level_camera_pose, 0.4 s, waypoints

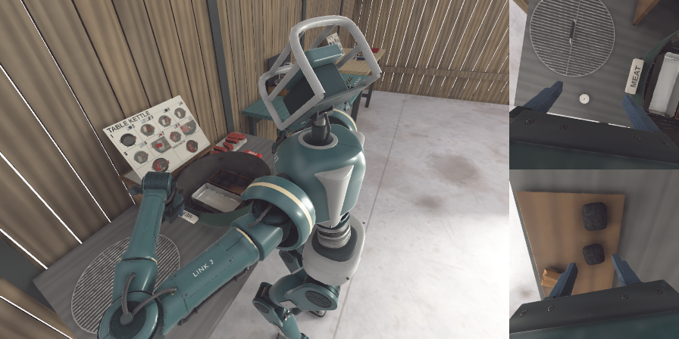R 106 781 1064, 0 100 0, -96 0 27, 64. L -319 556 459, -26 95 16, 53 0 85, 110. Base. Camera 856, -4 61 79, 100 7 0
R527695516500600500404500527064 L420639365474595516553500585110 B500500500

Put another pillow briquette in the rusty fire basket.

R527706516501600499404501527064
